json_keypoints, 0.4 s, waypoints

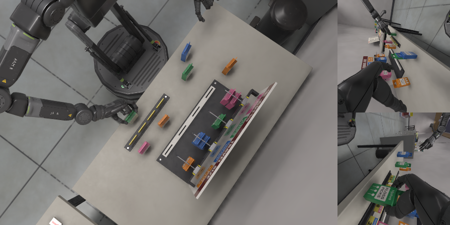R 349 -325 89, 74 3 -67, -4 100 0, 51, tips 15 13 124, 23 79 125, 6 79 125, -10 43 56, -22 42 51. L 357 241 202, 66 0 -75, 0 100 0, 96, tips 15 12 123, 24 -106 124, 7 -107 125, -10 -40 65, -21 -39 59. Base. Camera 572 -341 1302, -8 11 -99, 80 60 0
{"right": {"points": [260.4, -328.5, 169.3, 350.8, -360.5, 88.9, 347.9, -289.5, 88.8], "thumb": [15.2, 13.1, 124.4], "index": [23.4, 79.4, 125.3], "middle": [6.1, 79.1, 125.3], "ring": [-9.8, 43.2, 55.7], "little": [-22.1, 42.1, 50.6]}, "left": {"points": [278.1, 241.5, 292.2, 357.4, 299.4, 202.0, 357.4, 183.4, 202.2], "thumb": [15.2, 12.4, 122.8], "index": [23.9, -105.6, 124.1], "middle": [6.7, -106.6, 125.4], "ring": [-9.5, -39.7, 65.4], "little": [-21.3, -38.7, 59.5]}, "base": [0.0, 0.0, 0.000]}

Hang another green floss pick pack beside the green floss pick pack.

{"right": {"points": [247.0, -304.3, 202.6, 337.1, -328.5, 122.2, 334.8, -273.2, 122.1], "thumb": [15.3, 29.2, 122.4], "index": [23.4, 72.4, 124.3], "middle": [6.1, 72.1, 123.3], "ring": [-9.9, 42.6, 56.5], "little": [-21.7, 42.1, 50.5]}, "left": {"points": [278.3, 241.5, 292.2, 357.6, 299.3, 202.0, 357.5, 183.3, 202.2], "thumb": [15.5, 11.8, 122.7], "index": [24.0, -105.6, 124.1], "middle": [6.6, -106.5, 124.6], "ring": [-9.5, -39.7, 65.5], "little": [-21.1, -38.8, 59.5]}, "base": [0.1, -0.1, 0.000]}
